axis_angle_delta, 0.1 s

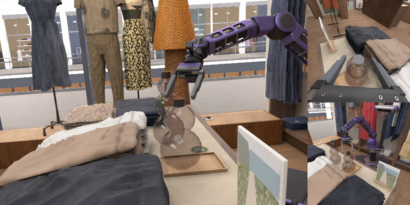R 403 604 244, -19 81 -55, 98 22 -1, 80. Camera -57 1247 401, 65 -73 -22, -75 -65 -6

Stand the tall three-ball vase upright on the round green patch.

position: 1.0 -2.2 3.6; rotation: -0.29 0.04 -0.96 1.7
